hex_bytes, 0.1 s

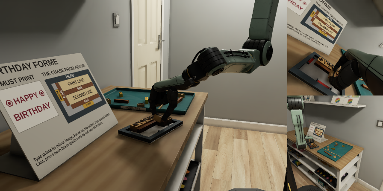R 58 289 882, -18 97 14, -78 -23 58, 12, tips 20 35 149, 20 79 150, 8 54 76, -13 52 67. Base. Camera 349, 0 24 97, 100 0 0

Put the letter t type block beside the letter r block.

7FA7F0849800800800FFF800800800800800800800800800800800800800800800
